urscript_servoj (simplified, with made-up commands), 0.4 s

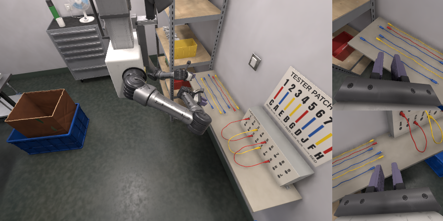R joints 71 33 -109 124 2 -101 -68, 483 -130 173, 87 -18 -47, -21 -98 0, 21. L joints 13 18 -41 124 -38 -100 -119, 463 182 173, 75 47 -47, 53 -85 0, 21. Torso joints 454. Base. Camera 154 -853 1004, 5 63 -77, 99 -11 -3
right: servoj([1.2460, 0.5716, -1.9025, 2.1724, 0.0369, -1.7574, -1.1866])
right: rq_move(199)
left: servoj([0.2304, 0.3056, -0.7214, 2.1714, -0.6633, -1.7440, -2.0768])
left: rq_move(199)
set_torso([0.454])
set_base([0.000, 0.000, 0.0000])

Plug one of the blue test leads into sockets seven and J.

right: servoj([1.2472, 0.5732, -1.9023, 2.1722, 0.0370, -1.7550, -1.1873])
left: servoj([0.2324, 0.3035, -0.7222, 2.1683, -0.6653, -1.7448, -2.0766])
set_base([-0.024, -0.002, 0.1003])
